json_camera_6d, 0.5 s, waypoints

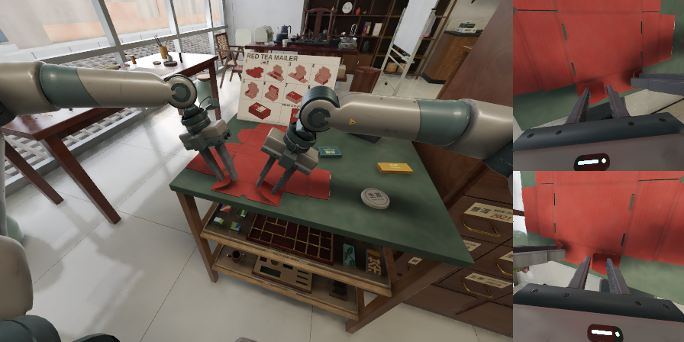R 31 42 557, -35 63 69, 88 47 2, 38. L -88 16 585, 35 78 52, 88 -9 -46, 39. Base. Head 13 41. Camera 432, 0 -76 -65
{"right": {"position": [0.031, 0.042, 0.557], "rotation": [0.312, -0.620, 0.720, 0.884, 0.468, 0.020], "gripper": 0.038}, "left": {"position": [-0.088, 0.016, 0.585], "rotation": [0.310, -0.623, 0.718, 0.885, -0.087, -0.458], "gripper": 0.039}, "base": [0.000, 0.000, 0.000], "head": [0.220, 0.707]}

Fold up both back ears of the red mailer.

{"right": {"position": [0.090, 0.008, 0.564], "rotation": [0.312, -0.619, 0.720, 0.941, 0.306, -0.145], "gripper": 0.061}, "left": {"position": [-0.119, -0.036, 0.614], "rotation": [0.310, -0.619, 0.722, 0.942, 0.099, -0.319], "gripper": 0.061}, "base": [0.000, 0.000, 0.000], "head": [0.222, 0.708]}
